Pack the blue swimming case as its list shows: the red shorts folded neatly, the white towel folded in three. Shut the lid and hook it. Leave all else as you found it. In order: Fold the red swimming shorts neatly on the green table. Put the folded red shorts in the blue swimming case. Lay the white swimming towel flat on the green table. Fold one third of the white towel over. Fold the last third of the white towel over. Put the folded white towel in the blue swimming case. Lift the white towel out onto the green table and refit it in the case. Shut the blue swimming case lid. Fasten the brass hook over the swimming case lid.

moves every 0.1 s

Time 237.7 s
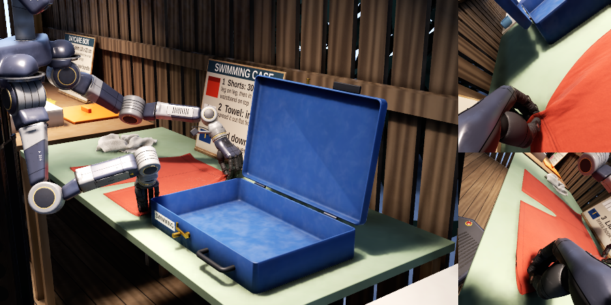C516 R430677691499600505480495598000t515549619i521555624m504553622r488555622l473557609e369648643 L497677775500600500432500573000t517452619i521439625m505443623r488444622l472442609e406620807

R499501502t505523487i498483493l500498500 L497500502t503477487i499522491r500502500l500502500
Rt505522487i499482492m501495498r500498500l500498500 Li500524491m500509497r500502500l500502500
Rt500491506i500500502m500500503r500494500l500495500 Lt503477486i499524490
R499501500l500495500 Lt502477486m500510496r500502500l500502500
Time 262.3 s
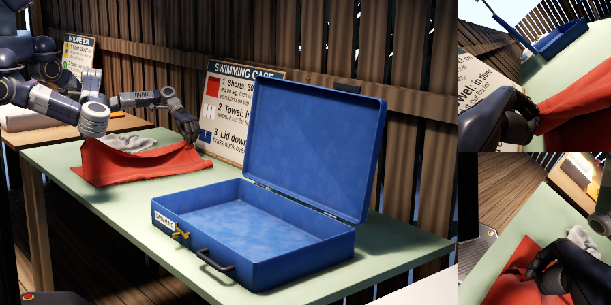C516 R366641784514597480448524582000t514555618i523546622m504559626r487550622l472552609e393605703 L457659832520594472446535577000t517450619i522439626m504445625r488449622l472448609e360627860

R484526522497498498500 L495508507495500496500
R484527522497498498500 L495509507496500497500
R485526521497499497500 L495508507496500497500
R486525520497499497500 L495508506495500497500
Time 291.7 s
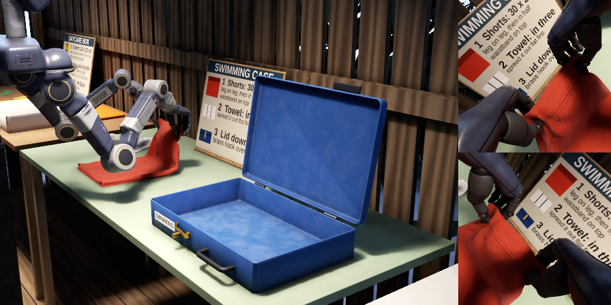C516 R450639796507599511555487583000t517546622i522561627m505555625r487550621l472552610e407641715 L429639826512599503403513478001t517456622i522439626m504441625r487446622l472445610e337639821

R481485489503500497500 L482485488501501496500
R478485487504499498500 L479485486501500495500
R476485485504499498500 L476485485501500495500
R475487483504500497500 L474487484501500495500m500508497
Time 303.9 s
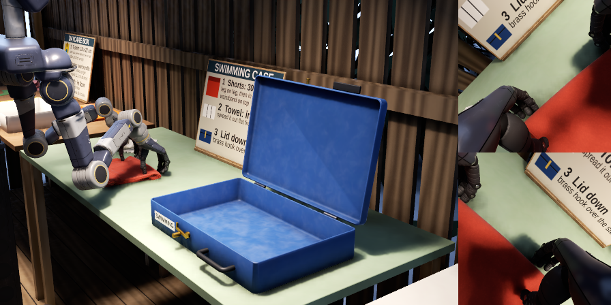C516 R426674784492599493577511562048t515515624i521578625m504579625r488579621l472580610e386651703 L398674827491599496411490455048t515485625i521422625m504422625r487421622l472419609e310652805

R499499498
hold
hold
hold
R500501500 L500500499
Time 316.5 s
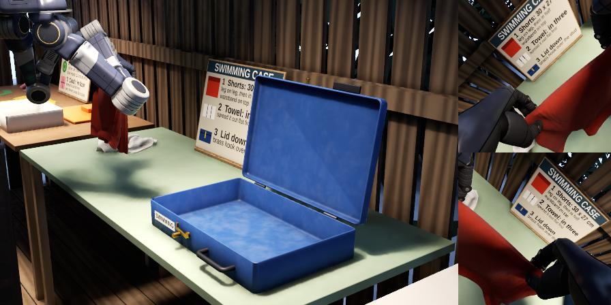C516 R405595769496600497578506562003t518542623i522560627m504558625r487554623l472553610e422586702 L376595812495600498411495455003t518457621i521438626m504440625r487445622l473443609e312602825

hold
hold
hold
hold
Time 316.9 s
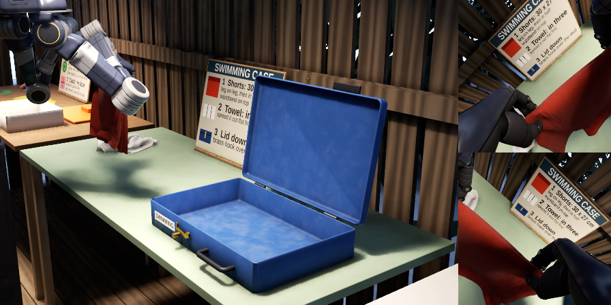C516 R405595769496600497578506562003t518542623i522560627m504558625r487554623l472553610e422586702 L376595812495600498411495455003t518457621i521438626m504440625r487445622l473443609e312602825

hold
hold
hold
hold
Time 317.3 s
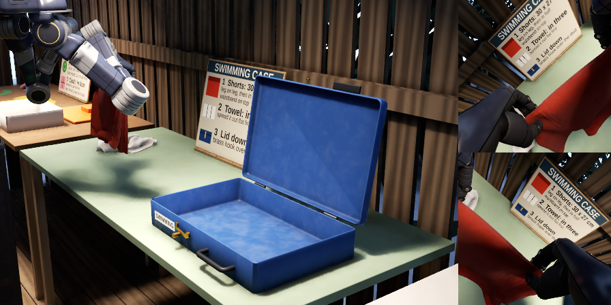C516 R405595769496600497578506562003t518542623i522560627m504558625r487554623l472553610e422586702 L376595812495600498411495455003t518457621i521438626m504440625r487445622l473443609e312602825

hold
hold
hold
B500497500
B500492500
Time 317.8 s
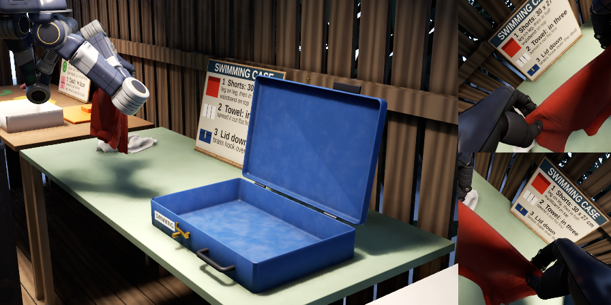C516 R405595769496600497578506562003t518542623i522560627m504558625r487554623l472553610e423586701 L376595812495600498411495455003t518457621i521438626m504440625r487445622l473443609e312602824

B499486500
B499481500
B499476500
B499471499
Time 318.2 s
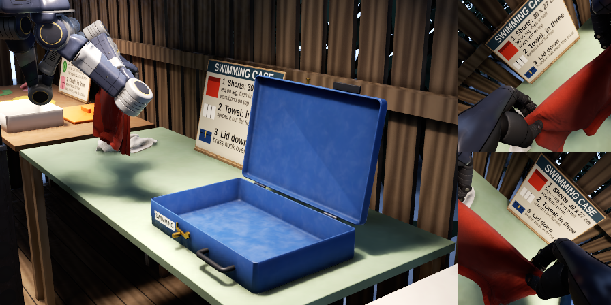C516 R409595762496600496578506562003t518542623i522560627m504558625r487554623l472553610e427587694 L380595805495600497411495455003t518457621i521438626m504440625r487445622l473443609e316601818

B499466499
B499461499
B498457500
B498453500
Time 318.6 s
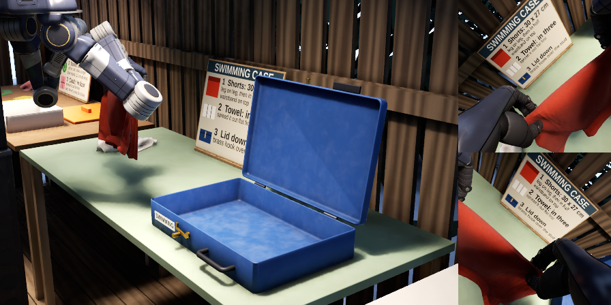C516 R419595748496600496578506562003t518542623i522560627m504558625r487554623l472553610e436586680 L390595791495600497411494456003t518457621i521438626m504440625r487445622l473443609e326602803

B498449499
B498446499
B497443499
B497440499
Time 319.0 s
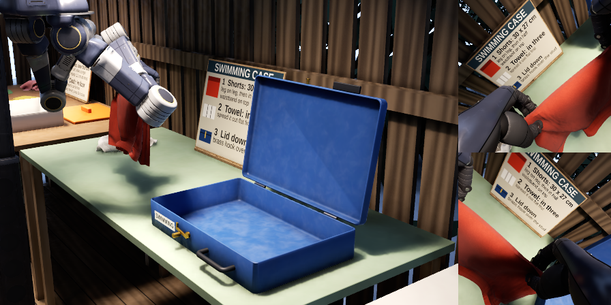C516 R432595728496600496578506562003t518542623i522560627m504558625r487554623l472553610e449586660 L403595770495600498411495456003t518457621i521438626m504440625r487445622l473443609e339602783

B498438499
B498436499
B497434499
B497432499
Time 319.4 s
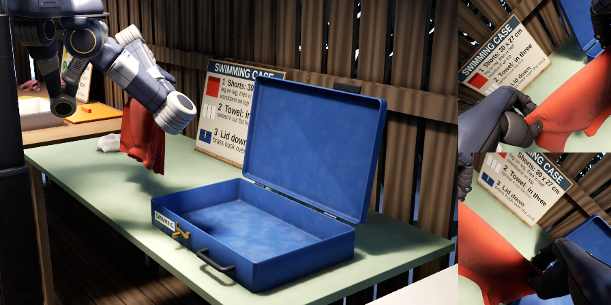C516 R447595704496600496579506562003t518542623i522560627m504558625r487554623l472553610e464586636 L419595746495600498410494456003t518457621i521438626m504440625r487445622l473443609e354602760

B497431500
B497431500
B497431499
B498432498
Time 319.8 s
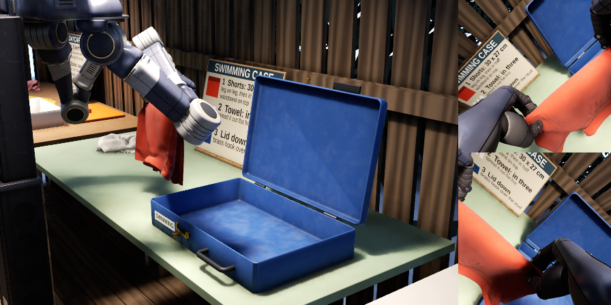C516 R464595677496600497579506562003t518542623i522560627m504558625r487554623l472553610e481586610 L435595720495600498410495456003t518457621i521438626m504440625r487445622l473443609e371602734

B498433499
B497434499
B497435499
B498438499
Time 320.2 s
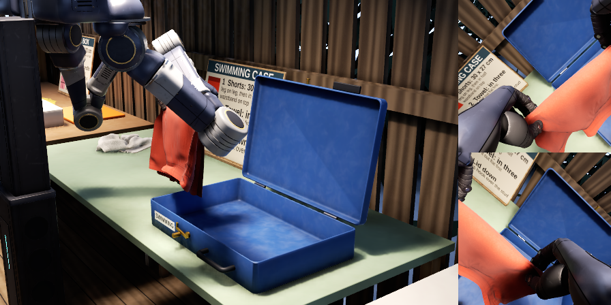C516 R478595655495600497579506561003t518542623i522560627m504558625r487554623l472553610e497586584 L450595698495600498410494456003t518457621i521438626m504440625r487445622l473443609e388602709

B498440500
B497443500
B497446499
B498450499
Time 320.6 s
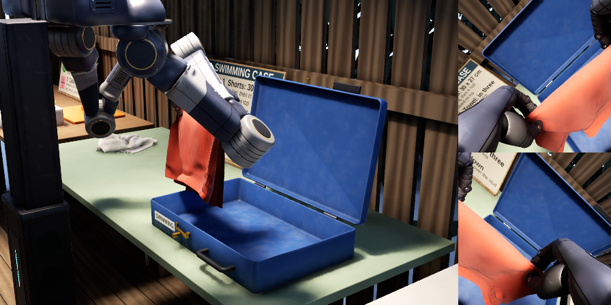C516 R494595630495600497579506561003t518542623i522560627m504558625r487554623l472553610e510586562 L466595673495600498410494457003t518457621i521438626m504440625r487445622l473443609e401601687

B499454499
B499458500
B498462500
B498466500
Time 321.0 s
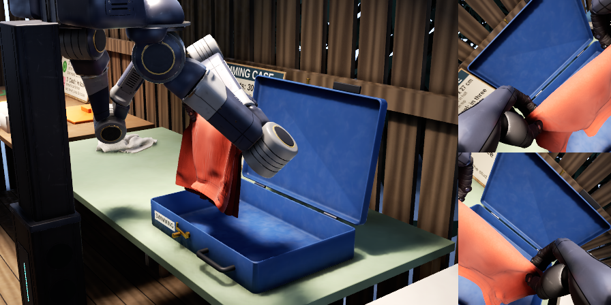C516 R504595615495600497579506561003t518542623i522560627m504558625r487554623l472553610e521586546 L475595658495600498410494457003t518457621i521438626m504440625r487445622l473443609e412601671

B499471499
B499476499
B499482500
B500487500
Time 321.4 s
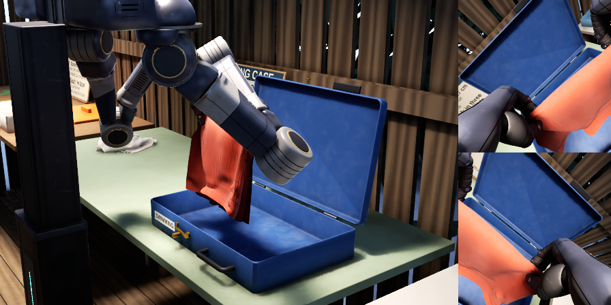C516 R510595605495600497579506561003t518542623i522560627m504558625r487554623l472553610e526586537 L482594648495600498410495457003t518457621i521438626m504440625r487445622l473443609e418601662

B500492500
hold
hold
hold
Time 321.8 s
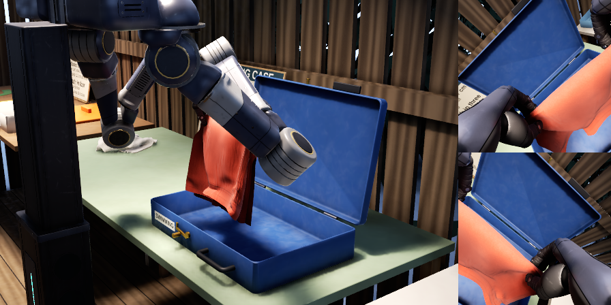C516 R511595603496600497579506561003t518542623i522560627m504558625r487554623l472553610e528586535 L483595646495600498410494457003t518457621i521438626m504440625r487445622l473443609e419602660

hold
hold
hold
hold
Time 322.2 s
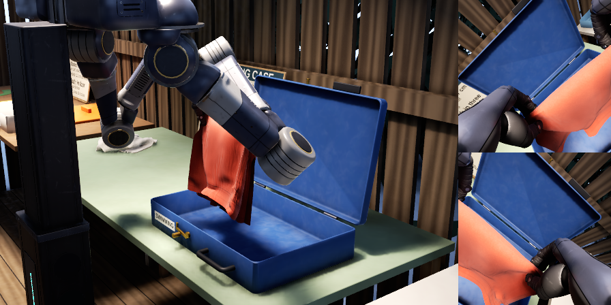C516 R511595603496600497579506561003t518542623i522560627m504558625r487554623l472553610e527586535 L483595646495600498410495457003t518457621i521438626m504440625r487445622l473443609e419602660

hold
hold
hold
hold
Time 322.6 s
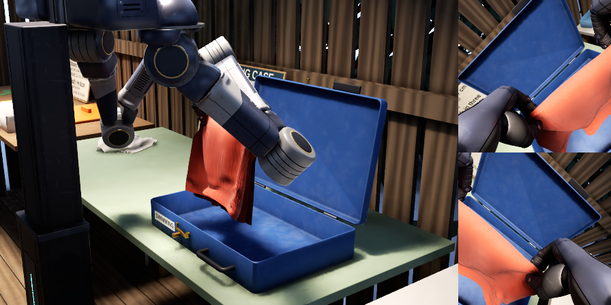C516 R511595603496600497579506561003t518542623i522560627m504558625r487554623l472553610e527586535 L483595646495600498410495457003t518457621i521438626m504440625r487445622l473443609e419602660

hold
hold
hold
hold
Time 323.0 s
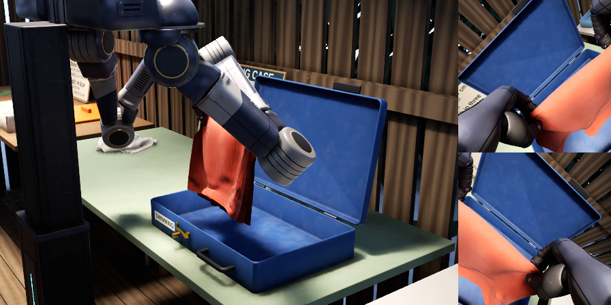C516 R511595603496600497579506561003t518542623i522560627m504558625r487554623l472553610e528586535 L483595646495600498410495457003t518457621i521438626m504440625r487445622l473443609e419602660

hold
hold
hold
hold
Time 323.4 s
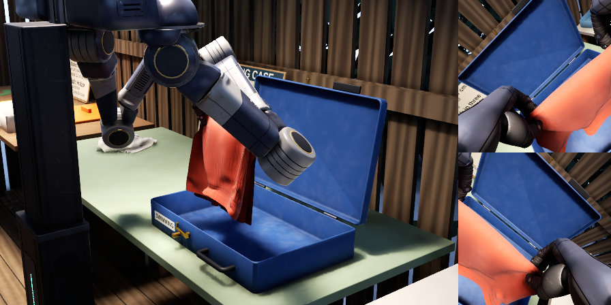C516 R511595603496600497579506561003t518542623i522560627m504558625r487554623l472553610e528586535 L483595646495600498410495457003t518457621i521438626m504440625r487445622l473443609e419602660

hold
hold
hold
hold
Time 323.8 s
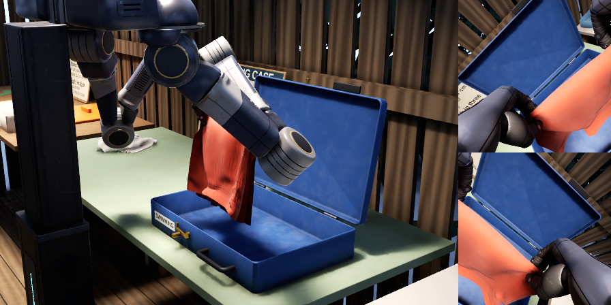C516 R511595603496600497579506561003t518542623i522560627m504558625r487554623l472553610e528586535 L483595646495600498410495457003t518457621i521438626m504440625r487445622l473443609e419602660

hold
hold
hold
hold
